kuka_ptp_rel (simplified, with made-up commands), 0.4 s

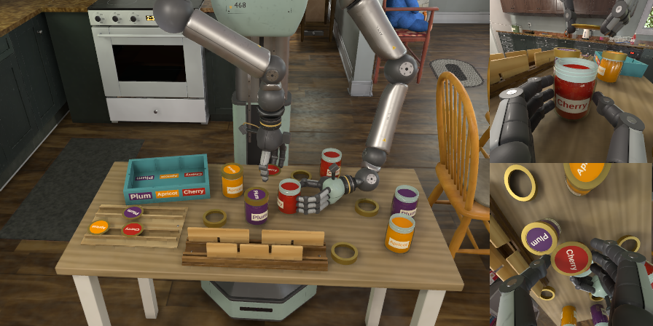R joints 89 -2 -120 91 -60 -1 20, 423 51 951, -2 0 -100, -96 28 1, 62, tips 0 -40 145, 23 38 147, 0 39 147, -23 38 147. L joints 18 42 -79 62 15 57 129, 416 138 845, 34 -94 -8, -94 -34 1, 59, tips 0 42 145, 23 -35 147, 0 -34 147, -23 -33 147. Torso joints 913. Base. Camera 1536 79 1703, -83 -8 -55, -8 100 -2

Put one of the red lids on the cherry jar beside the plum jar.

R: PTP_REL {A1 -0.98, A2 -12.77, A3 -0.52, A4 -12.64, A5 -0.13, A6 6.18, A7 -24.20}
R: GRIP(59.2)
L: PTP_REL {A1 0.04, A2 -0.05, A3 -0.06, A4 0.02, A5 -0.02, A6 -0.12, A7 -0.03}
L: GRIP(44.7)
L: SET_thumb({thumb_x 0.0, thumb_y 9.2, thumb_z 1.9})
L: SET_index({index_x 0.0, index_y -5.0, index_z 1.1})
L: SET_middle({middle_x 0.0, middle_y -5.0, middle_z 1.0})
L: SET_ring({ring_x 0.0, ring_y -4.9, ring_z 2.0})
